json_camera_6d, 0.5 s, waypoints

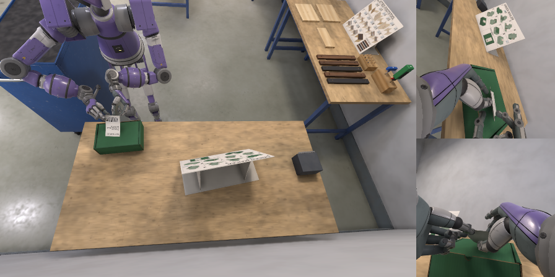R -543 -115 1021, 72 65 24, 8 27 -96, 45, tips 15 22 124, 24 104 125, 6 60 125, -10 40 66. L -499 -130 1032, -30 92 -25, -86 -37 -34, 4, tips 15 -33 124, 16 -61 125, 6 -44 74, -10 -40 66. Base. Camera 1039, 8 -44 -89
{"right": {"position": [-0.543, -0.115, 1.021], "rotation": [0.685, -0.713, -0.147, 0.075, 0.270, -0.960], "gripper": 0.045, "thumb": [0.015, 0.022, 0.124], "index": [0.024, 0.104, 0.125], "middle": [0.006, 0.060, 0.125], "ring": [-0.010, 0.040, 0.066]}, "left": {"position": [-0.499, -0.130, 1.032], "rotation": [0.410, -0.112, -0.905, -0.862, -0.371, -0.345], "gripper": 0.004, "thumb": [0.015, -0.033, 0.124], "index": [0.016, -0.061, 0.125], "middle": [0.006, -0.044, 0.074], "ring": [-0.010, -0.040, 0.066]}, "base": [0.000, 0.000, 0.000]}

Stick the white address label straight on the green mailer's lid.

{"right": {"position": [-0.542, -0.114, 1.021], "rotation": [0.687, -0.712, -0.147, 0.076, 0.271, -0.959], "gripper": 0.036, "thumb": [0.015, 0.026, 0.124], "index": [0.024, 0.104, 0.125], "middle": [0.006, 0.051, 0.125], "ring": [-0.010, 0.040, 0.066]}, "left": {"position": [-0.499, -0.130, 1.032], "rotation": [0.410, -0.112, -0.905, -0.862, -0.372, -0.344], "gripper": 0.005, "thumb": [0.015, -0.032, 0.124], "index": [0.016, -0.061, 0.125], "middle": [0.006, -0.044, 0.074], "ring": [-0.010, -0.040, 0.066]}, "base": [0.000, 0.000, 0.000]}
